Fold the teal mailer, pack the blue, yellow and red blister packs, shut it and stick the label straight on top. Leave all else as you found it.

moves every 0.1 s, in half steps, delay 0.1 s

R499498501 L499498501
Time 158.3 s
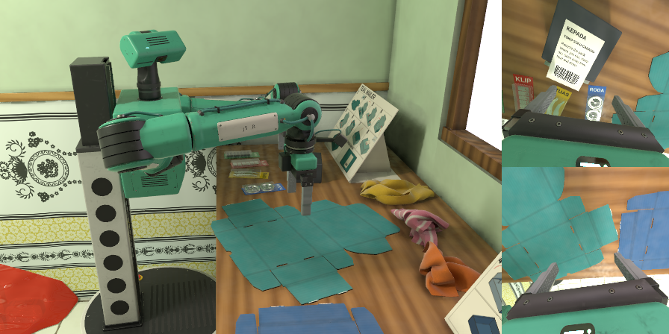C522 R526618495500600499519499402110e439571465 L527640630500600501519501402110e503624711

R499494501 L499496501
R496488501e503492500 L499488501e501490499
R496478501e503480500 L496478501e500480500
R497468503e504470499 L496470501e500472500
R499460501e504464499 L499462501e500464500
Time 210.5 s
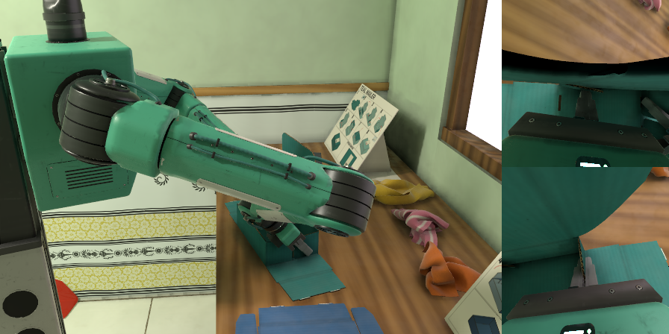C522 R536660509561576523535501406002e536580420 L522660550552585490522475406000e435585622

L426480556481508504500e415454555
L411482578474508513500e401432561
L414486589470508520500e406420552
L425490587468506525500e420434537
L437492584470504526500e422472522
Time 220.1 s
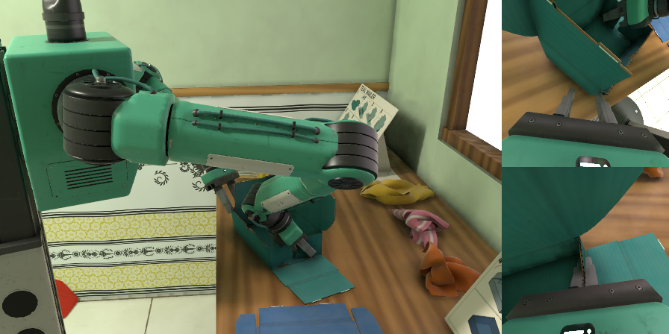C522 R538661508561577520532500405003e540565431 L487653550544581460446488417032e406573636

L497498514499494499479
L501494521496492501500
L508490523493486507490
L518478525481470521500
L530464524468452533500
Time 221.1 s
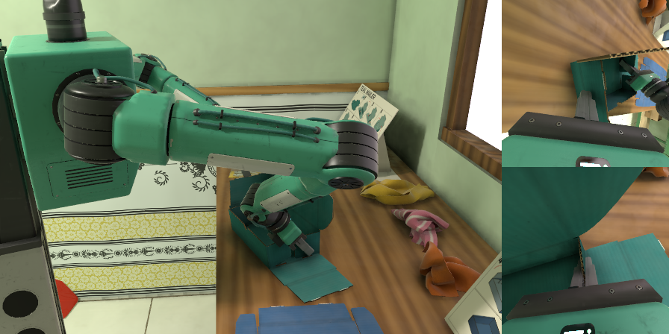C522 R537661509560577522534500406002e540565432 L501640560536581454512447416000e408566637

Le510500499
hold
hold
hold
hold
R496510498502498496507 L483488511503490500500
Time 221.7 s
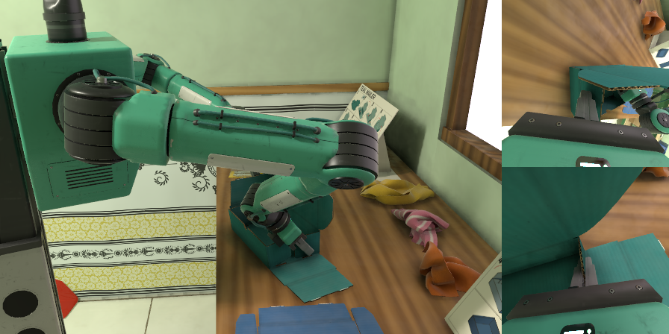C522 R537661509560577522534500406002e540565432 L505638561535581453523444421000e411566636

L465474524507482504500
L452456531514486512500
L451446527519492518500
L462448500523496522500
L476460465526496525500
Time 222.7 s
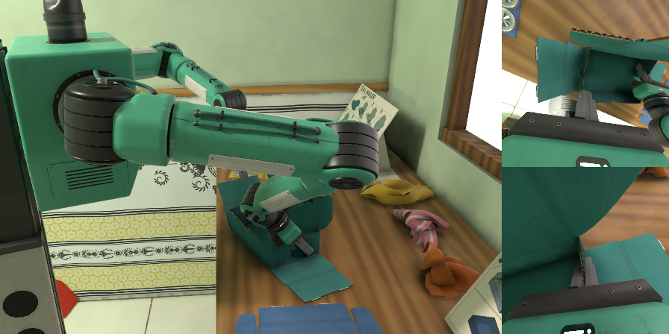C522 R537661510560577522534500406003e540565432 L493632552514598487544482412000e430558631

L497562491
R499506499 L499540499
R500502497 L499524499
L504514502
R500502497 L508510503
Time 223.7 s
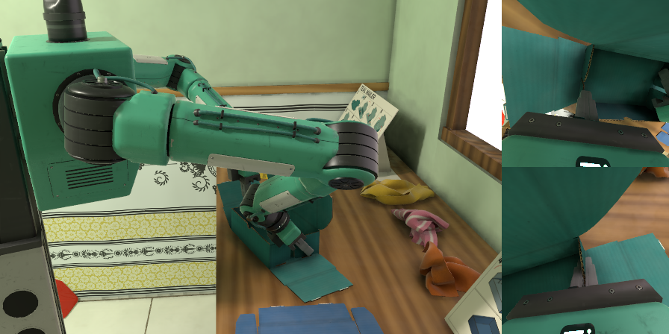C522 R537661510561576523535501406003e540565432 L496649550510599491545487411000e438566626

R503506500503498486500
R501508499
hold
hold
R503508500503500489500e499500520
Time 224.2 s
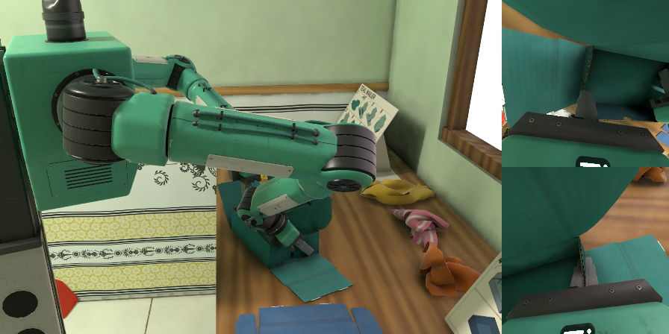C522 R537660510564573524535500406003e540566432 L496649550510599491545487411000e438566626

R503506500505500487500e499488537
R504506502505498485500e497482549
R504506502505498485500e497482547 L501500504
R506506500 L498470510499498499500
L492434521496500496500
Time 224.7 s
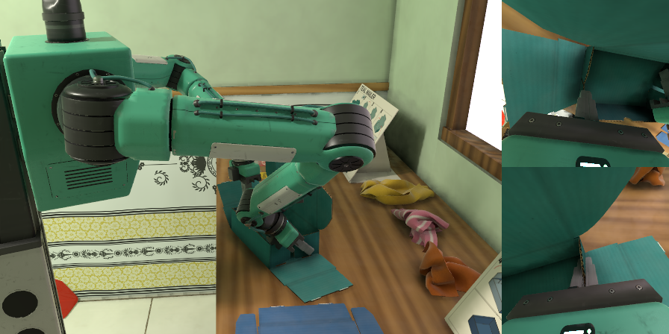C522 R537660510566570525535501406003e540560440 L496649551510599491545488411000e438566626

R504508502503500489500 L477424546486500488500
R504508502 L464440572478500482500
R504508502 L458458592472502479500e336474550
L460474598469502479500
L464494599469502479500
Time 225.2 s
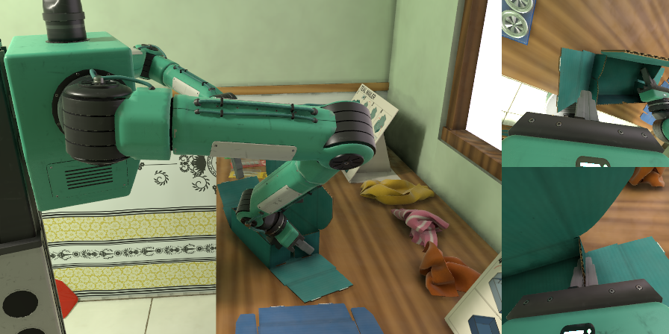C522 R537660510567570525535500406003e540559441 L489633568523594473541466416000e411559637

L467516594469504479500
L481546567472504482500
L499568531479502487500
L515558475
L523530429503500497500e555516500
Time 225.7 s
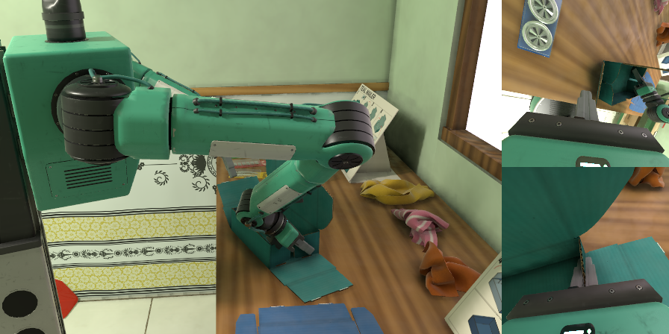C522 R537660510567570525535500406003e540559440 L485644585535580451533441426000e384561639

L534496413509500495500
L539474425509500492500
L524478455506500495500
L508492482
hold
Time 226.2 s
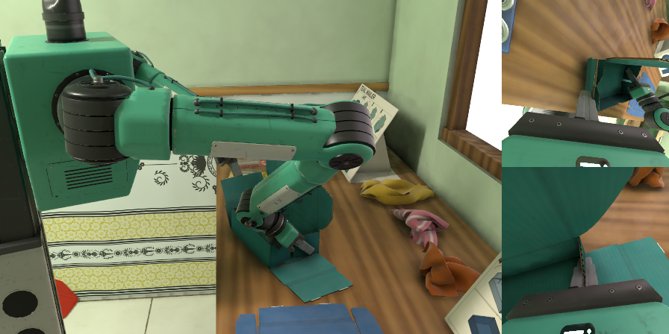C522 R537660510567570525535500406003e540559441 L492642569539581456530443423000e396563639

hold
hold
R504508502503500489500e495508524 L512492492
R504508502505500487500e495500532 L523484487501500499500
Re495504527 L532482473
L531486457
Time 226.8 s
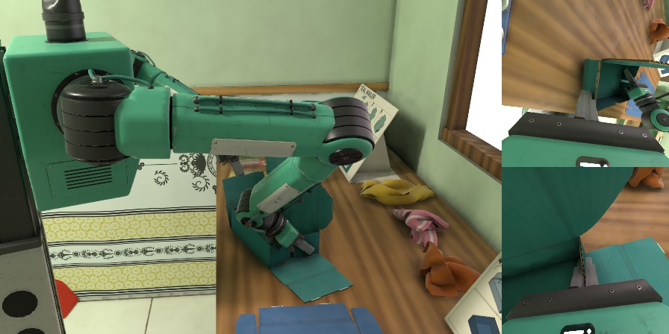C522 R537660510568569525535500406003e540558443 L494640567539581456530443423000e399563639

L527490450
L521494455
L512498472
hold
hold
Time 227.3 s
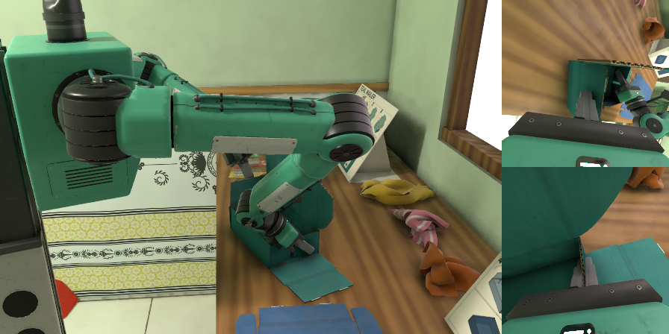C522 R537660510568569525535500406003e539557444 L500638557539581456530444423000e409565637

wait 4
L501500499
hold
hold
R503508500503500492490 L509502486505488506536
L518508475511478512540e556504486
L519526474512484510540
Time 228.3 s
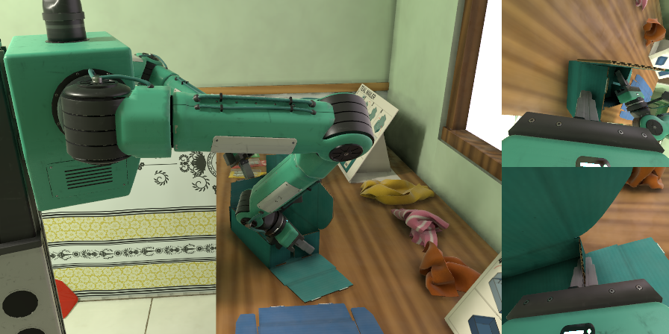C522 R537660510568569525535500406003e539557444 L501638557539582459533445423001e411566636

L516544479508492503539
L513552482506496497500
R503508500503498489500 L513546479507496493495
L512540483523494501500
L509532489539494510500e576516467
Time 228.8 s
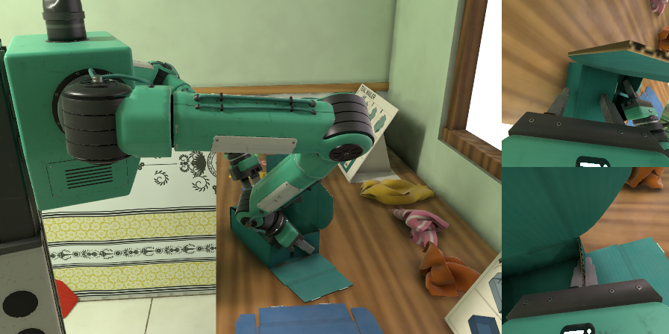C522 R537660510568569525534500406002e539557444 L505648551541586469541452423057e421573632

L509528495544496511500e583506463
L508530500541498511492
L508536503534498507500
L508538503525498504490
L507538507520500506500
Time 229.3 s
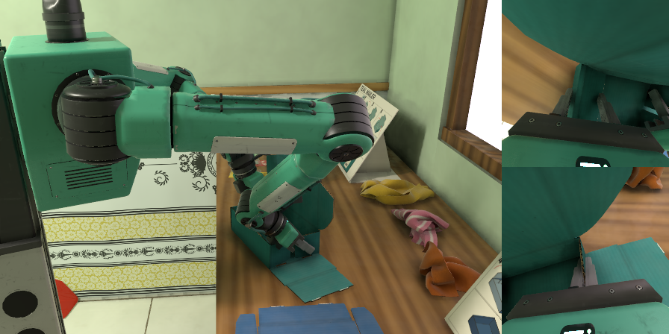C522 R538660510568569525534500406002e539557444 L507656551535594502547485413049e439576623

L505534506515500508490
L504526510511500506485
L501520507506500503490
L491512505501500501487
L483510502500502500490
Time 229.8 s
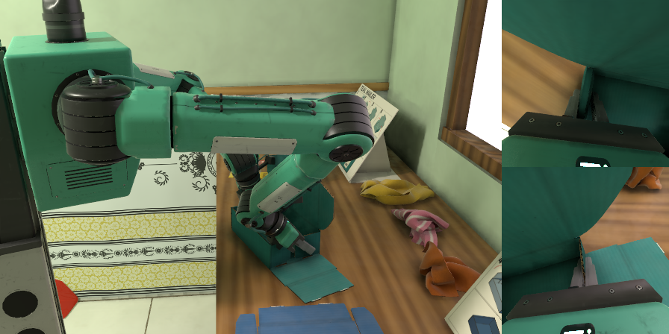C522 R538660509568569525534500406002e539557444 L508662554530594516548500412022e445578619

L486506497500502500495
L492502497500500500500
hold
hold
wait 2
L497502494500500497500e504496499
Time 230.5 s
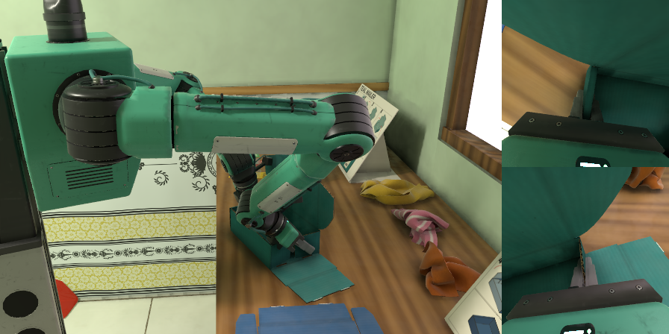C522 R538660510568569525535500406002e539557444 L505663555530594517548501412009e443578620

L497502494503500492500
L499502496508502485500
L497502494511502479500
L497504494512500478500
L497508494509502480500
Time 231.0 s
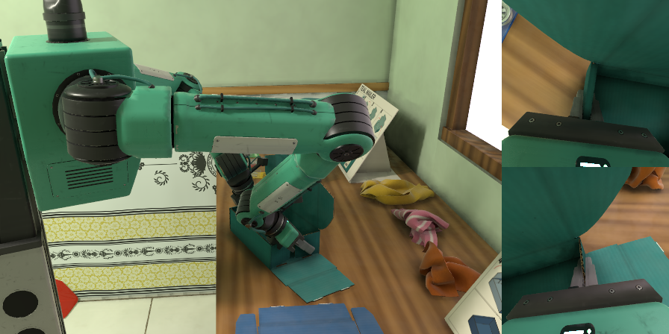C522 R538660510568569526535500406002e539557444 L505663555539589522548501412009e443580619

L497518494506502486500
L495524494
L495526494
hold
hold
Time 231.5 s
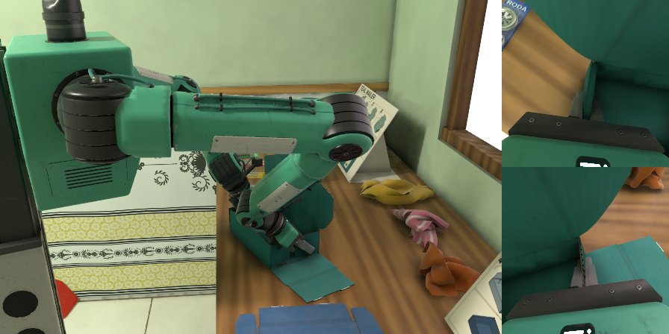C522 R537660510568569526535500406002e539557444 L506663556545586525548500413010e442582619

L496516498503502494495
R503508500503500492512 L497508500504502493495
R503504500 L499506501503502492495
R503500497502500490526
R503496497
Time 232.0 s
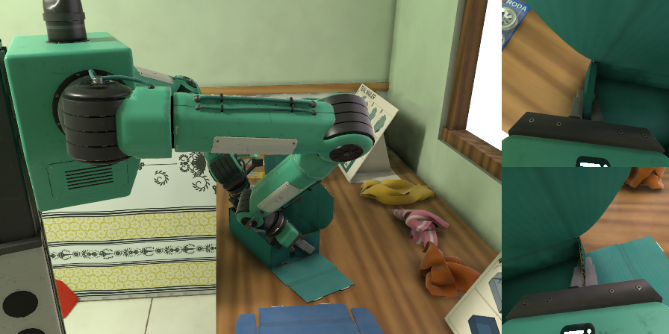C522 R537660510568569525535500406002e539557444 L506663556545586525548500413009e442582619

R499488496 L499508501503502494500
R474464486
R449438472503498497495
R450432453502492511500e512456434 L497506503504500493500
R468442440502484526487e514462363 Le503502497
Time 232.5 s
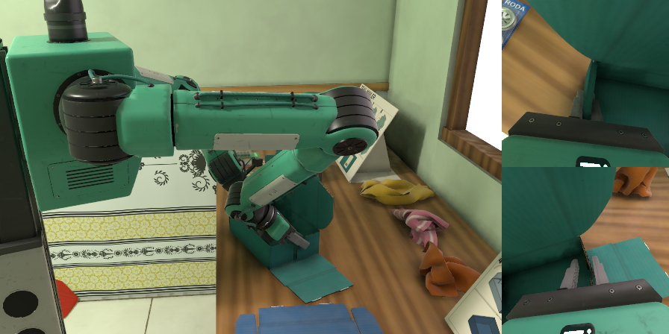C522 R531650506568568527536501407024e540553442 L506663555546586524548500412009e442582619

R502468429503476541500e503448316
R531492425504470554494e480442304
R535500435504472551500e470450334
R527502447504476543500e469462392
R525500457503480538500e479442448
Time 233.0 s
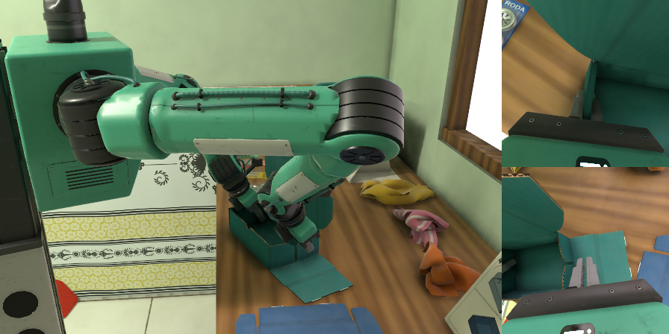C522 R533645488530587540552521417006e538540400 L506663555546585525547500412009e442581619

R525502460505484534500e485448478
R526504470506490527500e489476480
R525510474504496521503e493500481
R521514475502498520503e496512487
R519514477502496520500e492532471
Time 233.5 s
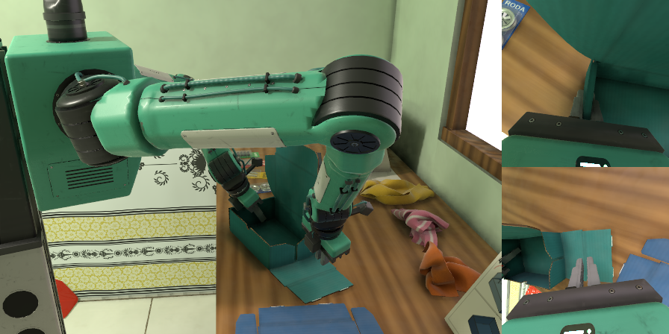C522 R540647479502589545552538424008e533532389 L506663555546585525547500412009e442581619

R519514477504496519500e486560453
R516514476505496520492e483572450
R516516476504498519500
R518516478504498519500
R518518481502498517500
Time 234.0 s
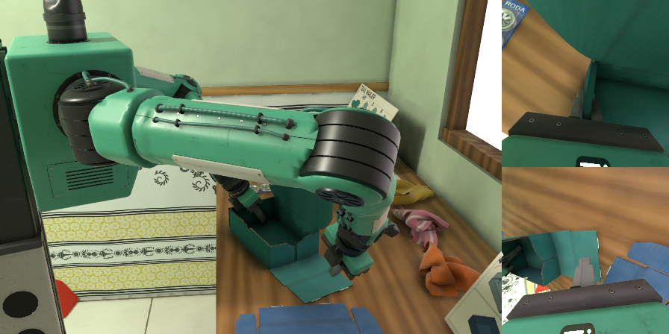C522 R546651472484586548547549427000e530545379 L506663555546585525547500412009e442581619

R516518482502498517500e489564486
R515520483504498516500e475588471
R510528482502500511500e474586475
R505532490e482566490
R500520500e492538500
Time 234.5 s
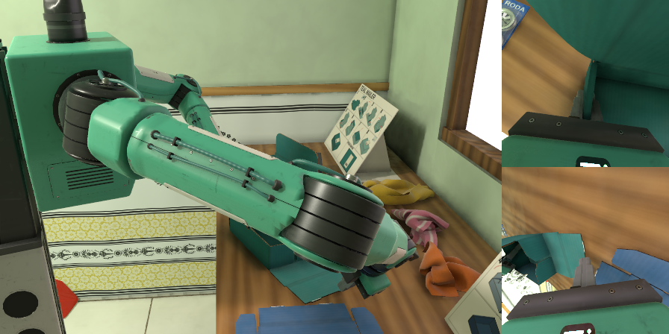C522 R550658468472582550540557429000e525563373 L506663555546585525547500412009e442581619

R497506503500500500500
R499498501
hold
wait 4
R497498503
hold
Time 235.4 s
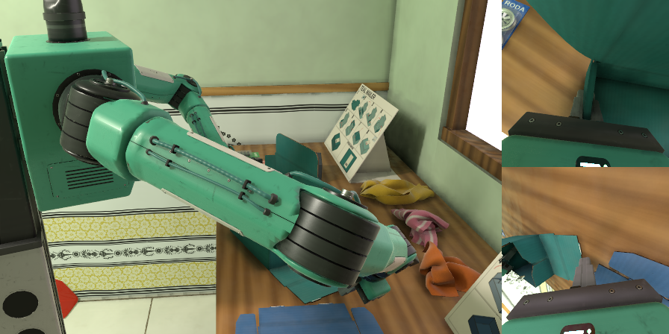C522 R550660468472582550540557429000e523568372 L506663555546586524547500412009e442581619

hold
hold
L499498501500500500500
hold
hold
R497496500
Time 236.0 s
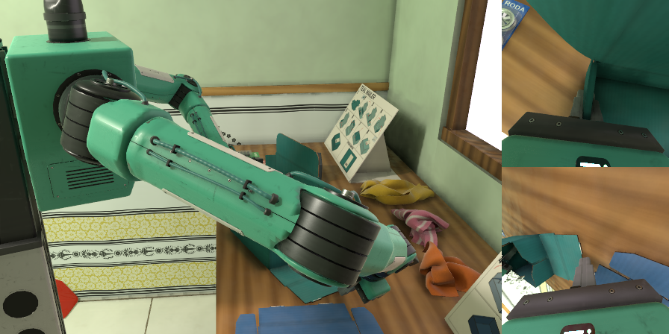C522 R550660468472582550540557429000e523568372 L506663555545586525547500412009e442581619

hold
hold
R487498498 L497500500500500500510
R479498498500502500500 L497500500500500500495
hold
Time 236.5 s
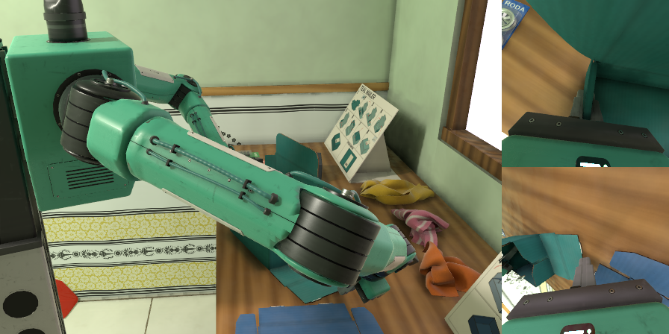C522 R550659468472582550540557429000e523568372 L506663555545586524547500412009e442581619

R493498501
R496498501 L498498504500500494500
L498498504500500492500
L497500506495500491500
L497502506489500488500
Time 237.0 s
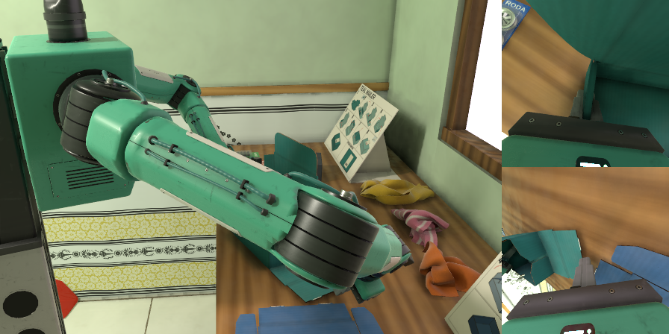C522 R548659467473582550540557428000e522567371 L506662555547585524548499412009e441581619

R499498501 L498502504489500488500
R497498506 L498502504492500491500
R487502524 L499502501496502493500
R476504539
R479498536500500497500
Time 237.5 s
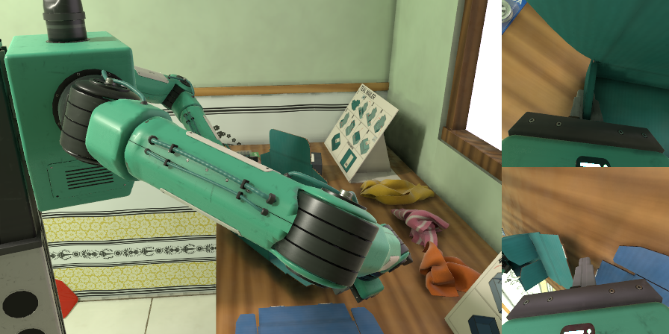C522 R547660469473582550540557428000e523568372 L505662556551584516547488413009e436582623

R487488524503500494500 L498504504503500497500
R487478518503500494500 L499502501507500499500
R485472519503500494500 L500502497513500502500
R485460528504500493500 L503502494514500503500e533502480
R482450533506500492500 L503502494513500502500
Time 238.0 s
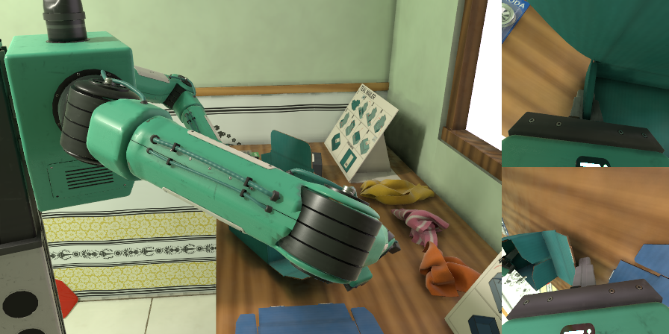C522 R543656475476582552542557429000e524567373 L505662556549585521547495412009e438581621

R479440536505500490500 L502504496
R478436540506500489500 L500510497
R477442543506500489500 L500510500
R479456539506500492500
R487474524
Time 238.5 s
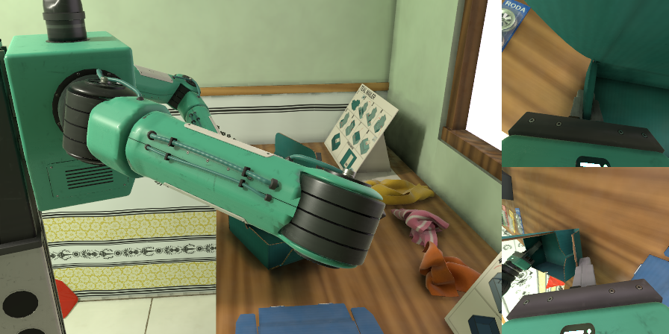C522 R538642485483581556547556432000e525561372 L505663556546586524547500412009e441581619

R494490508501500499500
hold
hold
hold
hold
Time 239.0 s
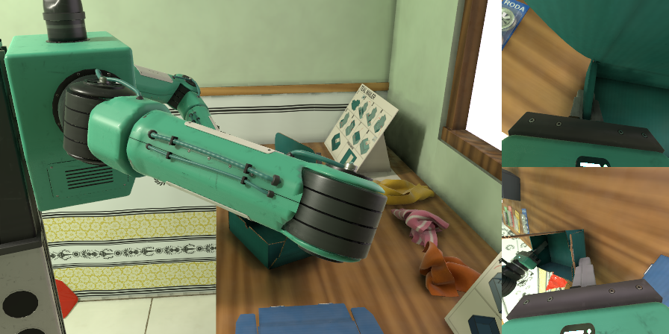C522 R536639488485581557548556433000e525560373 L505663556546586524547499412009e441581620

R485492517e511494517 L499508501506498495500
R475486535501500499500
R470488542 L497510503506498495500
R473490542
R478494538
